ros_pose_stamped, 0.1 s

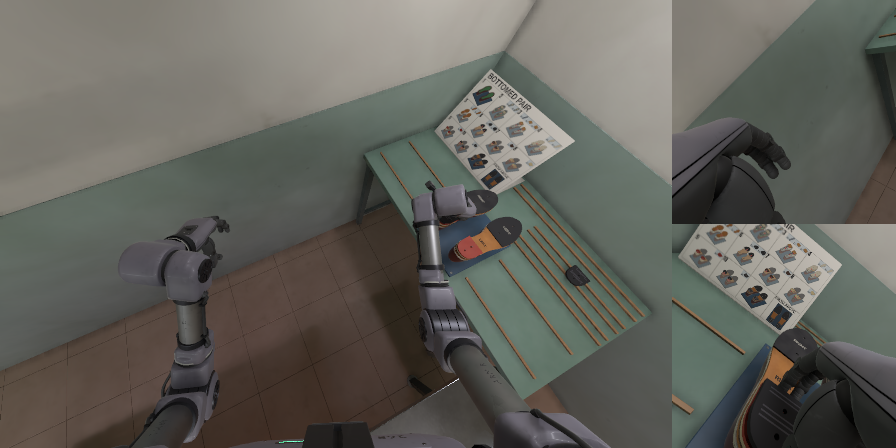R 542 -398 953, 0 1 -100, 39 -92 -1, 60, tips 15 9 124, 24 84 125, 5 84 125, -12 43 56, -28 40 51. L 430 310 1058, 0 0 -100, -100 0 0, 63, tips 15 -7 124, 24 -86 125, 5 -86 125, -11 -40 66, -27 -38 59. Base. Camera 218 -2 1652, 39 -2 -92, -4 -100 0
right_pose: {position: {x: 0.5420, y: -0.3984, z: 0.9528}, orientation: {x: -0.980, y: -0.199, z: 0.001, w: 0.003}}
right_gripper: {position: 0.0605}
right_thumb: {thumb_x: 0.0150, thumb_y: 0.0090, thumb_z: 0.1244}
right_index: {index_x: 0.0239, index_y: 0.0844, index_z: 0.1254}
right_middle: {middle_x: 0.0050, middle_y: 0.0845, middle_z: 0.1254}
right_ring: {ring_x: -0.0117, ring_y: 0.0425, ring_z: 0.0558}
right_little: {little_x: -0.0278, little_y: 0.0402, little_z: 0.0508}
left_pose: {position: {x: 0.4301, y: 0.3102, z: 1.0577}, orientation: {x: -0.707, y: 0.708, z: -0.001, w: 0.001}}
left_gripper: {position: 0.0633}
left_thumb: {thumb_x: 0.0150, thumb_y: -0.0074, thumb_z: 0.1242}
left_index: {index_x: 0.0240, index_y: -0.0855, index_z: 0.1254}
left_middle: {middle_x: 0.0050, middle_y: -0.0859, middle_z: 0.1255}
left_ring: {ring_x: -0.0113, ring_y: -0.0395, ring_z: 0.0658}
left_little: {little_x: -0.0271, little_y: -0.0378, little_z: 0.0592}
base: {forward: 0.0000, left: 0.0000, turn_left: 0.000}

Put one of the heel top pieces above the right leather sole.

right_pose: {position: {x: 0.5418, y: -0.3981, z: 0.9498}, orientation: {x: -0.980, y: -0.199, z: 0.001, w: 0.003}}
right_gripper: {position: 0.0459}
right_thumb: {thumb_x: 0.0172, thumb_y: 0.0340, thumb_z: 0.1214}
right_index: {index_x: 0.0230, index_y: 0.0711, index_z: 0.1245}
right_middle: {middle_x: 0.0050, middle_y: 0.0720, middle_z: 0.1233}
right_ring: {ring_x: -0.0116, ring_y: 0.0426, ring_z: 0.0558}
right_little: {little_x: -0.0273, little_y: 0.0395, little_z: 0.0513}
left_pose: {position: {x: 0.4302, y: 0.3101, z: 1.0578}, orientation: {x: -0.707, y: 0.708, z: -0.001, w: 0.001}}
left_gripper: {position: 0.0639}
left_thumb: {thumb_x: 0.0151, thumb_y: -0.0074, thumb_z: 0.1242}
left_index: {index_x: 0.0245, index_y: -0.0856, index_z: 0.1254}
left_middle: {middle_x: 0.0050, middle_y: -0.0860, middle_z: 0.1255}
left_ring: {ring_x: -0.0116, ring_y: -0.0395, ring_z: 0.0659}
left_little: {little_x: -0.0274, little_y: -0.0377, little_z: 0.0593}
base: {forward: 0.0000, left: -0.0001, turn_left: 0.000}
